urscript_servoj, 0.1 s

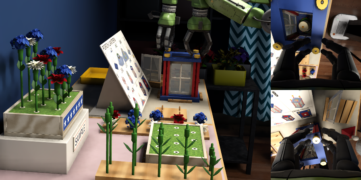R joints -14 32 50 16 139 116 -101, 654 -62 208, 7 -1 -100, -23 -97 0, 30, tips 19 -23 146, 18 23 147, -18 23 146, -18 -23 146. L joints -17 -1 63 54 122 150 142, 517 45 208, 1 -7 -100, -100 -9 0, 30, tips 18 23 147, 18 -23 146, -18 -23 146, -18 23 146. Torso joints 832. Base. Camera 620 1903 537, 8 -96 -26, -100 -9 3
servoj([-0.2477, 0.5660, 0.8763, 0.2803, 2.4335, 2.0254, -1.7672]) # right
rq_move(195) # right
set_thumb([0.019, -0.023, 0.146]) # right
set_index([0.018, 0.023, 0.147]) # right
set_middle([-0.018, 0.023, 0.146]) # right
set_ring([-0.018, -0.023, 0.146]) # right
servoj([-0.3031, -0.0236, 1.0941, 0.9466, 2.1264, 2.6261, 2.4753]) # left
rq_move(195) # left
set_thumb([0.018, 0.023, 0.147]) # left
set_index([0.018, -0.023, 0.146]) # left
set_middle([-0.018, -0.023, 0.146]) # left
set_ring([-0.018, 0.023, 0.146]) # left
set_torso([0.832])
set_base([0.000, 0.000, 0.0000])

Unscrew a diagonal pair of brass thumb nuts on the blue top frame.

servoj([-0.2473, 0.5670, 0.8381, 0.3408, 2.3707, 2.0916, -1.3819]) # right
set_thumb([0.019, -0.022, 0.147]) # right
set_index([0.018, 0.023, 0.146]) # right
servoj([-0.2998, -0.0586, 1.2028, 0.8339, 2.1485, 2.6078, 2.0524]) # left
rq_move(194) # left
set_thumb([0.018, 0.023, 0.146]) # left
set_index([0.018, -0.022, 0.146]) # left
set_base([0.000, 0.000, -0.0001])
